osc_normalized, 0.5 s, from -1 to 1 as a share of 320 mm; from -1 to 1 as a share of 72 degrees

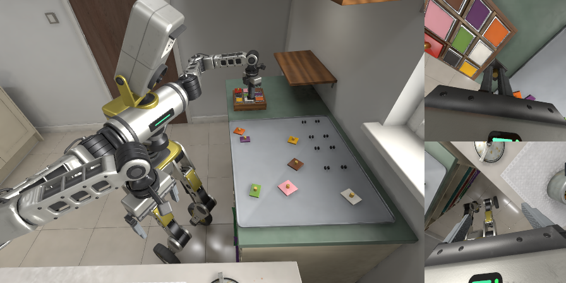R 320 -244 243, 0 0 -100, 0 -100 0, 110. L 155 593 113, 1 0 -100, 87 -49 0, 13. Base. Camera 634 -375 753, -47 57 -67, 82 57 -8

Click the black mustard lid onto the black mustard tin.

[0.000, 0.000, 0.000, 0.000, 0.000, 0.000, -1.00, -0.260, 0.103, -0.023, 0.001, -0.002, 0.016, 1.00, 0.000, 0.000, 0.000]
